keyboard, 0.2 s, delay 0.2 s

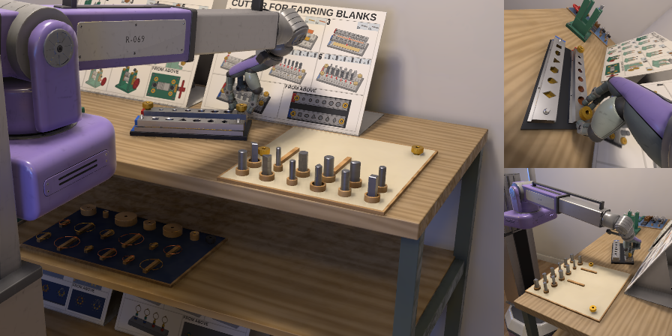R -17 572 1844, -2 100 2, -84 -2 54, 30, tips 15 24 122, 23 70 123, 6 70 123, -9 32 78, -18 32 70. Base. Camera 626, 0 37 93, 100 -1 0

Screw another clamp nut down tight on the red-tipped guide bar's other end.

> s1 q1
